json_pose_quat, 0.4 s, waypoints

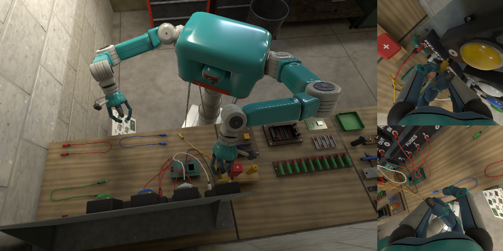R 517 -279 1107, 43 42 -80, -57 -56 -60, 0, tips 0 22 80, 15 0 123, 0 -8 98, -15 0 123. L 591 172 1163, 61 13 -78, 62 53 58, 0, tips 0 -22 80, 9 0 122, 0 8 98, -13 0 124. Base. Camera 765 112 1860, -39 -15 -91, -37 93 1
{"right": {"position": [0.517, -0.279, 1.107], "rotation": [0.289, -0.875, 0.369, -0.123], "gripper": 0.000, "thumb": [0.000, 0.022, 0.080], "index": [0.015, 0.000, 0.123], "middle": [0.000, -0.008, 0.098], "ring": [-0.015, 0.000, 0.123]}, "left": {"position": [0.591, 0.172, 1.163], "rotation": [0.256, 0.438, 0.835, 0.212], "gripper": 0.000, "thumb": [0.000, -0.022, 0.080], "index": [0.009, 0.000, 0.122], "middle": [0.000, 0.008, 0.098], "ring": [-0.013, 0.000, 0.124]}, "base": [0.000, 0.000, 0.000]}

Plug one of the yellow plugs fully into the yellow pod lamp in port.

{"right": {"rotation": [0.290, -0.874, 0.369, -0.122], "thumb": [0.000, 0.024, 0.085], "middle": [0.000, -0.017, 0.087]}, "left": {"thumb": [0.000, -0.023, 0.085], "index": [-0.005, 0.000, 0.113], "middle": [0.000, 0.017, 0.087], "ring": [0.006, 0.000, 0.112]}, "base": [0.000, 0.000, -0.001]}
